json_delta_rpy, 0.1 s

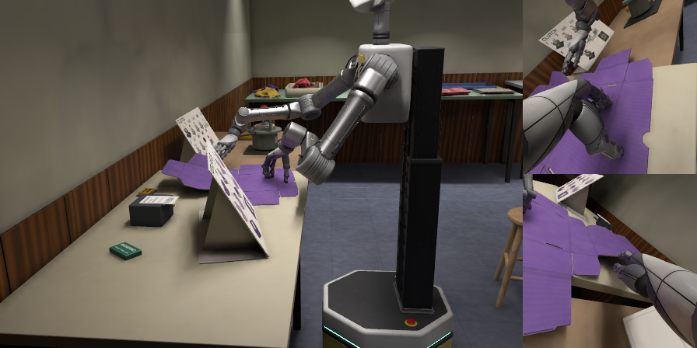R 722 -219 798, 12 26 -96, 40 87 28, 40, tips 30 105 101, 29 155 104, 3 166 110, -19 157 105. L 454 -15 798, 1 0 -100, -75 67 -1, 80, tips 11 -3 134, 25 -98 135, 7 -99 135, -11 -99 131. Base. Camera 264 1970 1385, 13 -95 -28, -99 -12 -3

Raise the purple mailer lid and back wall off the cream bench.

{"right": {"position": {"x": -1.2, "y": 0.0, "z": 3.0}, "rotation": {"roll": 0.1, "pitch": 0.1, "yaw": 0.2}, "grip": 0.39}, "left": {"position": {"x": -0.3, "y": -0.1, "z": 0.1}, "rotation": {"roll": -0.3, "pitch": -0.6, "yaw": 0.0}, "grip": 0.81}}
